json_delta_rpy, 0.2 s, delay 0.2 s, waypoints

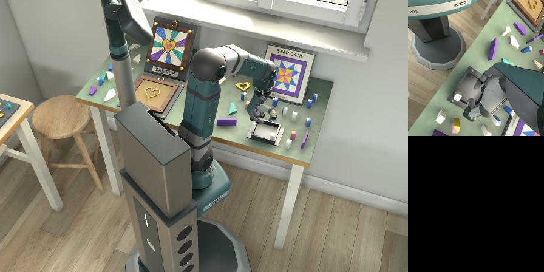R 407 11 850, 22 -56 -80, -29 75 -60, 18, tips 17 17 108, 19 57 108, 6 43 74. Base. Camera -520 -737 2108, 42 51 -75, 76 -64 0

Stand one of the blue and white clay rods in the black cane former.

{"arm": {"position": {"x": 1.1, "y": 53.2, "z": 0.3}, "rotation": {"roll": 0.0, "pitch": 0.0, "yaw": -14.1}, "grip": 0.09, "thumb": {"thumb_x": 0.5, "thumb_y": 10.7, "thumb_z": -1.7}, "index": {"index_x": 0.0, "index_y": -0.4, "index_z": -0.2}, "middle": {"middle_x": 0.5, "middle_y": -0.2, "middle_z": -0.1}}}
